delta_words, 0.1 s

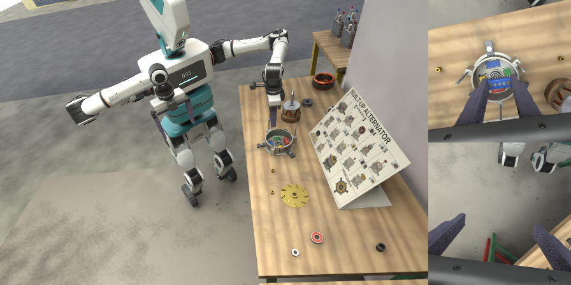R -259 634 734, 0 100 0, 84 0 54, 128. L 156 738 823, 0 100 1, 6 -1 100, 41. Base. Camera 887, -12 71 70, 99 16 0

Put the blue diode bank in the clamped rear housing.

R right 0 tipaway 0 L left 7 down 42 near 14 ccw 2 close 10
